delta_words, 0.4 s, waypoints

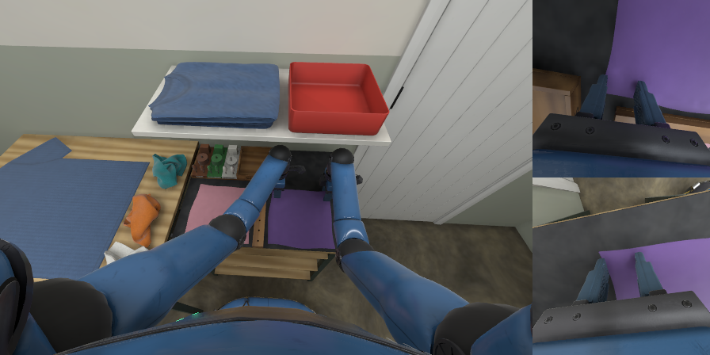R 253 773 469, 0 100 0, -5 0 -100, 40. L 47 773 484, 0 100 0, -5 0 -100, 40. Head 3 54. Camera 794, 0 81 58, 100 0 0

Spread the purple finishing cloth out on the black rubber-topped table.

R down 9 L left 1 down 10 E501500
